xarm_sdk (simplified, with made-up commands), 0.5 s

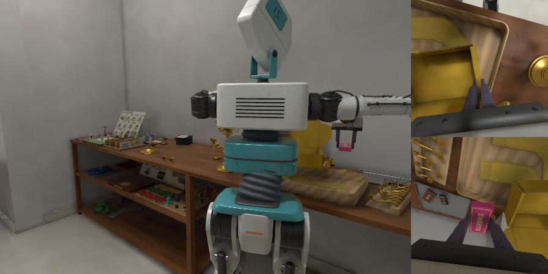R 451 -397 205, 52 -12 -85, 22 98 -1, 55. L 501 -60 125, 4 0 -100, 6 100 0, 9. Base. Camera -1013 -67 483, 95 26 -17, 27 -96 0
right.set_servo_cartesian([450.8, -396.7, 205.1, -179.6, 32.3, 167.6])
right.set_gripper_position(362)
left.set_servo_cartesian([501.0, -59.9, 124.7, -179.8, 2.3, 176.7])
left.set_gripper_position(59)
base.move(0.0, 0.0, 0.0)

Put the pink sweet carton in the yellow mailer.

right.set_servo_cartesian([441.0, -280.0, 206.8, -180.4, 32.1, 169.5])
right.set_gripper_position(333)
left.set_servo_cartesian([500.9, -60.0, 125.1, -179.7, 2.4, 176.7])
left.set_gripper_position(0)
